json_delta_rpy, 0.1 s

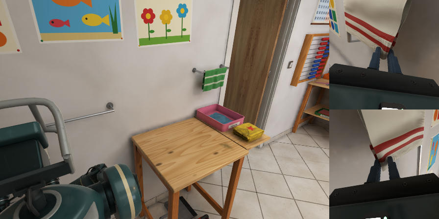R 614 26 77, 76 1 65, -65 -1 76, 19. L 610 234 77, 77 0 64, 64 1 -77, 18. Base. Camera -395 -99 762, 77 -48 -43, -53 -85 1

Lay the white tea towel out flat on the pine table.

{"right": {"position": {"x": 0.9, "y": 0.5, "z": -0.8}, "grip": 0.11}, "left": {"position": {"x": 0.5, "y": -0.1, "z": -0.7}, "grip": 0.10}}
